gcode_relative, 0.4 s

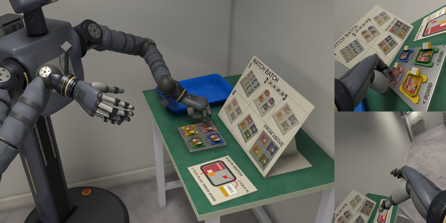R 512 -168 395, 66 65 -38, 72 -70 5, 96, tips 15 -12 123, 21 106 124, 4 106 125, -13 107 122, -28 104 102. L 553 302 35, 31 11 -94, -94 -11 -32, 0, tips 21 -45 80, 17 -48 124, 6 -43 75, -10 -40 66, -22 -38 60. Base. Camera 1053 -898 933, -41 73 -54, 88 47 -4

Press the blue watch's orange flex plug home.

T2 G91 G1 X23.4 Y-25.2 Z29.7 A0.0 B-0.4 C0.0 S0.0
